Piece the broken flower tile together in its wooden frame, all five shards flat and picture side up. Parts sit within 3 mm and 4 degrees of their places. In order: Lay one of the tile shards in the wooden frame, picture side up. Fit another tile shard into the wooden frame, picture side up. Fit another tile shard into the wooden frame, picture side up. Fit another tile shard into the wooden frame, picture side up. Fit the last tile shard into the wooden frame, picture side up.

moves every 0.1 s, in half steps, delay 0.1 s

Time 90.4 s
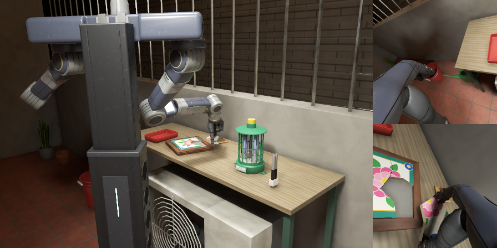C515 R529622631501600503509497600088t514497624i524600626m506599625r490542556l478542551e464570564 L390555644500600500492500400096t515512623i521394624m504394625r487393622l472396602e342551576

R443500521502444501500e524514502
R445502520501446503500e525510509
R448504519501448503500e523506513
R463508514502462501500e518504510
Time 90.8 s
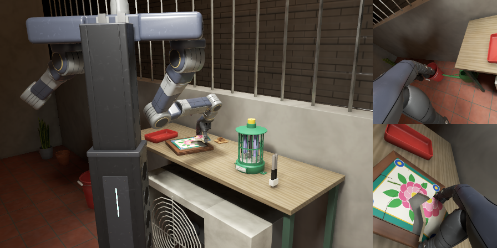C515 R516623636499600504467496594088t514497624i524600626m506599625r490542556l478542551e468573563 L390555644500600500492500400096t515512623i521394624m504394625r487393622l472396602e342551575

R480512507502480501500e511502506
R493508501500492500500
Rt501514502r500501500
hold
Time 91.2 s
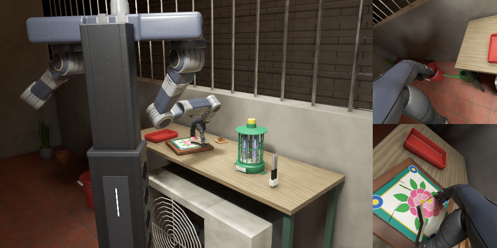C515 R512625638499600504453496588088t515497624i524600626m506599625r490542556l478542551e471574564 L390555644500600500492500400096t515512623i521394624m504394625r487393622l472396602e342551575

hold
hold
hold
R502498501
hold
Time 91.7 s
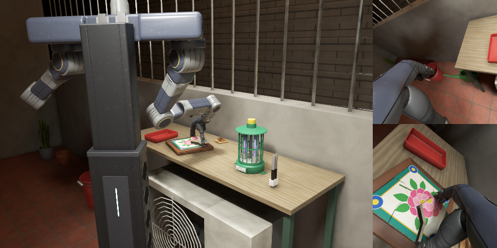C515 R512625638499600504453496588088t515496625i524600626m506599625r490543556l478542551e471574564 L390555644500600500492500400096t515512623i521394624m504394625r487393622l472396602e342551575

hold
hold
R503504495502500501500
R503508495502498501500t499514501i499495501
R502508496
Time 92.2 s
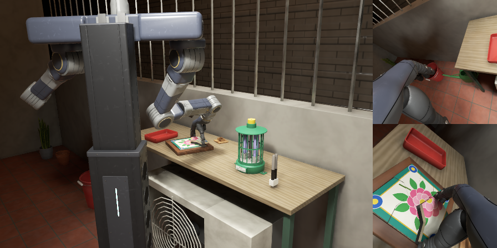C515 R512625638498600505453495588088t515496625i524600626m506599625r490543556l478542551e471574564 L390555644500600500492500400096t515512623i521394624m504394625r487393622l472396602e342551575

R502508496
R502506496
R501504498
hold
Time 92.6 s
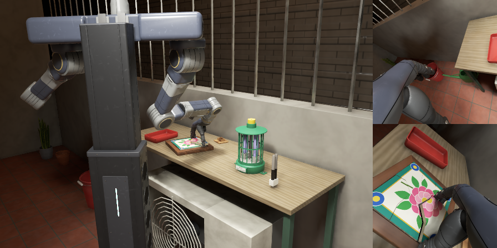C515 R512627638498600505453495588088t515496624i523599626m506599625r490543556l478542551e472574564 L390555644500600500492500400096t515512623i521394624m504394625r487393622l472396602e342551575

hold
hold
R499498497503500499500
R499500497
R499502497501500498500
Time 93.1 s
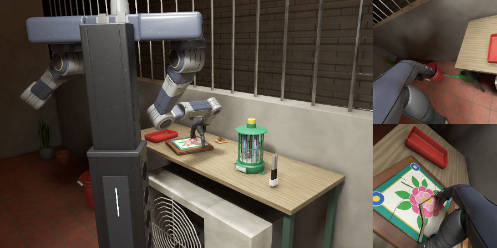C515 R512627638499600506453494588088t515496624i523599626m506599625r490543556l478542551e472575564 L390555644500600500492500400096t515512623i521394624m504394625r487393622l472396602e342551575

R499504497t499511501i500497501m500493500
Rt500504500i500499500m500498500
R501500498t500499500i500501500m500501500
Rt500498500i500502499m500502500
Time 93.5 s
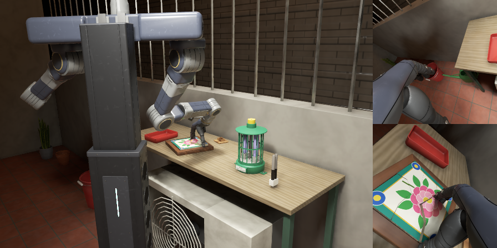C515 R512628638499600506453495588089t514495624i523600626m506599625r490543556l478542551e472575563 L390555644500600500492500400096t515512623i521394624m504394625r487393622l472396602e342551575

Rt500497500i500503499m500503500
Rt500496500m500504500r500500501l500500501
Ri500501500m500503500r500497503l500498504
Rr500498506l500499503
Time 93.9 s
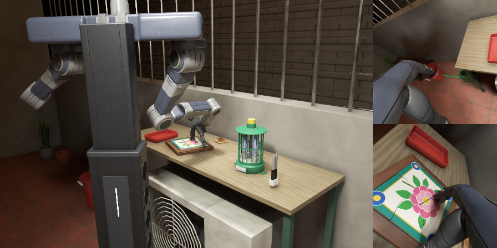C515 R512628638499600506453495588096t514491624i523603625m506603625r490543557l478542551e472575563 L390555644500600500492500400096t515512623i521394624m504394625r487393622l472396602e342551575

Rt501500500r500499504l500499504
Rr500500503
Rr500500502l501498504
Ri500501500
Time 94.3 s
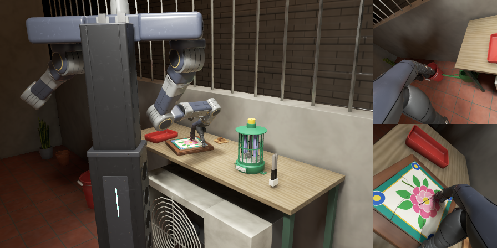C515 R512628638499600506453495588096t515491624i523603625m506604625r490541562l478540556e472575563 L390555644500600500492500400096t515512623i521394624m504394625r487393622l472396602e342551575

Rr500500502l501499503
Rr500500502
Rr500500502
Rr500500502l500500501
R501492498
R501478498
